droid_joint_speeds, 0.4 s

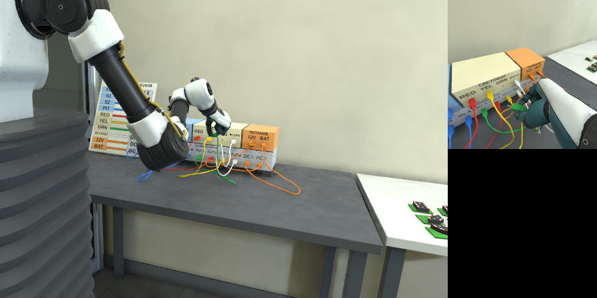R joints 10 28 105 5 -72 79, 530 -412 185, 47 25 -84, 48 -88 0, 3, tips 16 34 124, 16 59 125, 7 45 63, -10 43 56, -22 42 51. Torso joints 417. Base. Camera -618 -537 395, 97 7 -23, 9 -99 6

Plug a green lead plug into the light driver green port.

[0.30, -0.64, -0.45, -1.20, -0.26, 0.80, 1.00, 0.000, 0.000, 0.000, 0.000, 0.000, 0.000, 0.000, 0.000, 0.000, 0.000, 0.000, 0.000, 0.000, 0.000, 0.000, 0.000, 0.000, 0.000, 0.000]
